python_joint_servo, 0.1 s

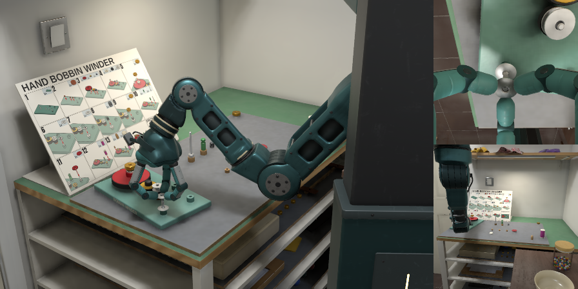R joints -81 31 109 23 -104 159, 106 458 65, -2 -1 -100, 43 -90 0, 19, tips 0 -18 136, 15 9 135, -15 9 136. Torso joints 613. Base. Camera -954 266 664, 91 6 -40, 6 -100 -2
arm.servo_j([-1.419, 0.533, 1.895, 0.395, -1.812, 2.771])
arm.gripper.move(0.019)
arm.move_thumb(0.000, -0.018, 0.136)
arm.move_index(0.015, 0.009, 0.135)
arm.move_middle(-0.015, 0.009, 0.136)
torso.move(0.613)
base.move(0.000, 0.000, 0.000)

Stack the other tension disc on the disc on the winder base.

arm.servo_j([-1.419, 0.525, 1.889, 0.393, -1.799, 2.765])
arm.gripper.move(0.004)
arm.move_thumb(0.000, -0.016, 0.135)
arm.move_index(0.012, 0.007, 0.134)
arm.move_middle(-0.012, 0.006, 0.134)
base.move(0.000, 0.000, 0.001)
